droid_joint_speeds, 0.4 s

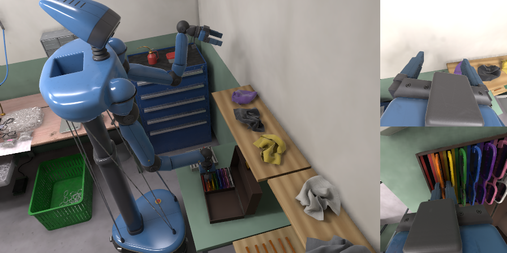R joints -7 2 80 0 -81 -76, 434 -174 46, 0 0 -100, 99 -13 0, 14. L joints 13 52 116 31 -102 -7, 676 234 743, 87 -32 -37, -35 -94 0, 94. Torso joints 801. Base. Camera 167 -1257 1463, 13 74 -66, 96 -26 -9

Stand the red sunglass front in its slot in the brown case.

[0.00, -0.03, 0.16, 0.00, -0.13, 0.00, 0.85, 0.00, 0.00, 0.00, 0.00, 0.00, 0.00, 0.00, 0.000, 0.000, 0.000, 0.000]
